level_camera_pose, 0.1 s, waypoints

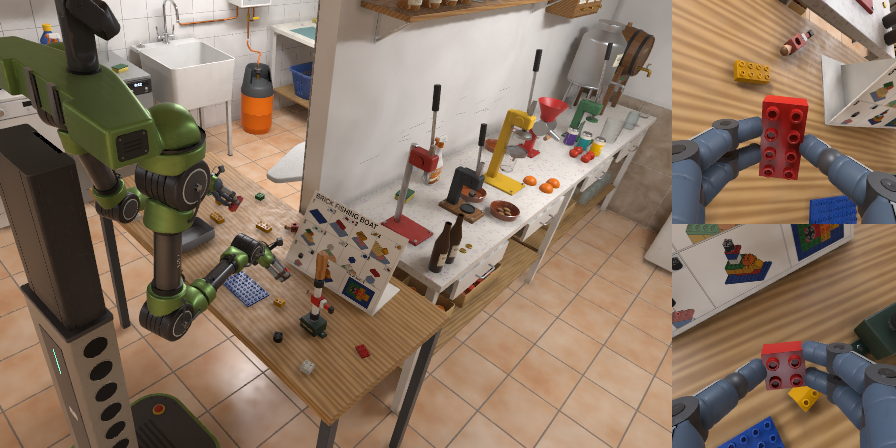R -46 1138 1287, 63 76 17, 35 -8 -93, 25, tips 0 -21 144, 12 21 146, -12 21 146. L -269 1088 1611, 70 71 7, 60 -53 -60, 25, tips 0 19 144, 12 -23 146, -12 -23 146. Base. Camera 1259, 7 58 81, 99 -12 0
R489785572563576517535492407025t500500500i500500500m500500500 L433772653570571507560447440025t500500500i500500500m500500500 B500500500

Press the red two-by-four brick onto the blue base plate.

R489785571563576517535491407011t500531484i500473489m500474489 L433772652570571507560447440011t500473488i500527488m500527488 B504514488
